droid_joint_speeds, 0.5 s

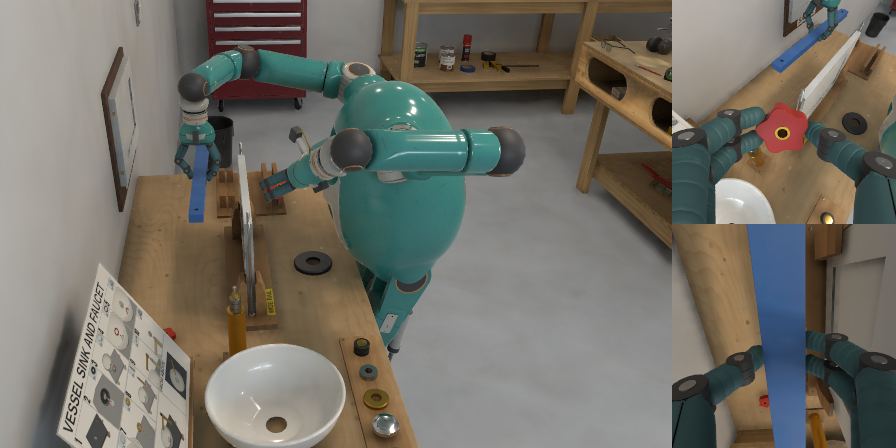R joints 102 37 -72 84 -81 94 71, 478 -29 283, 1 0 -100, -100 4 -1, 28, tips 0 -22 144, 12 22 146, -12 23 146. L joints 82 137 -70 110 -16 70 -157, 309 406 463, 45 -66 -60, -82 -57 0, 34, tips 0 26 145, 12 -24 146, -12 -26 146. Torso joints 484. Base. Camera 419 1564 1069, -16 -84 -51, -98 17 3

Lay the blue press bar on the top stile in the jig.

[0.28, -0.12, 0.16, 0.26, 0.25, 0.14, 0.46, 0.90, 0.000, 0.000, 0.000, 0.000, 0.000, 0.000, 0.000, 0.000, 0.000, 0.00, 0.00, 0.00, 0.00, 0.00, 0.00, 0.00, 0.85, 0.000, 0.000, 0.000, 0.000, 0.000, 0.000, 0.000, 0.000, 0.000, 0.000, 0.000, 0.000, 0.000]
